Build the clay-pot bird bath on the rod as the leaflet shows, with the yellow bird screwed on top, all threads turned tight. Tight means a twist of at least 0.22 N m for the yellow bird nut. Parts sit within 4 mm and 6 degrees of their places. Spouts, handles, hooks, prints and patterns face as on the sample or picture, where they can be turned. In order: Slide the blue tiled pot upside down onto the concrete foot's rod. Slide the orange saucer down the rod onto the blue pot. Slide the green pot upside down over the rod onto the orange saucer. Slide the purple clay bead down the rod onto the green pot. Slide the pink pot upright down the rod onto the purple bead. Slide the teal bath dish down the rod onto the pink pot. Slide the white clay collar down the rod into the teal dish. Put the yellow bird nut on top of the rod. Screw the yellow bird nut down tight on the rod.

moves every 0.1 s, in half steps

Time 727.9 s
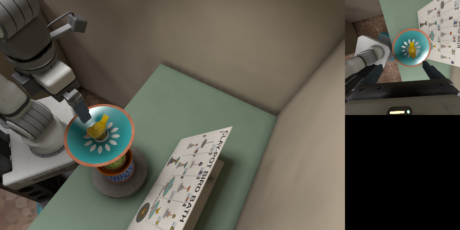C560 R446604316501600500581499441110e368580352

done
